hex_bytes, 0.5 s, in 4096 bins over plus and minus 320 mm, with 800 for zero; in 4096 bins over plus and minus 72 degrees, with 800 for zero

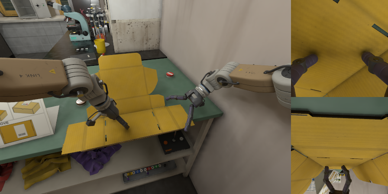R 129 445 440, -72 67 -19, 25 0 -97, 126, tips 0 -102 126, 0 103 129. L -113 444 389, 23 94 25, -76 1 65, 66, tips 0 42 146, 0 -41 147. Base. Head -12 38. Camera 463, 0 62 79, 100 0 0

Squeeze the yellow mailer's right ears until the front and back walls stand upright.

75D7FF90E8008008000008008008008008008007FE7FF80180080080076E800800800800800800800800800800800
